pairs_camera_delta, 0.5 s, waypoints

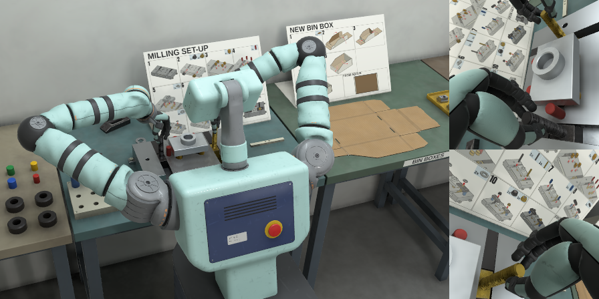R -31 -70 1779, -4 80 60, 14 -59 79, 17, tips 10 23 104, 20 53 105, 6 52 104. L -194 -35 1724, -4 80 59, -48 51 -72, 17, tips 15 -24 104, 20 -52 104, 5 -55 105. Base. Camera 1135, 4 -80 -60

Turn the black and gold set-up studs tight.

R: position x=+1 y=+1 z=+0 rotation rx=+2.5 ry=-51.7 rz=-38.8 grip=-8 thumb thumb_x=+2 thumb_y=+5 thumb_z=+0 index index_x=+0 index_y=-4 index_z=+0 middle middle_x=+0 middle_y=-3 middle_z=+1 | L: position x=+2 y=-2 z=+0 rotation rx=+2.5 ry=-51.8 rz=-38.8 grip=-8 thumb thumb_x=-3 thumb_y=-5 thumb_z=+1 index index_x=+0 index_y=+3 index_z=+1 middle middle_x=+1 middle_y=+4 middle_z=+0
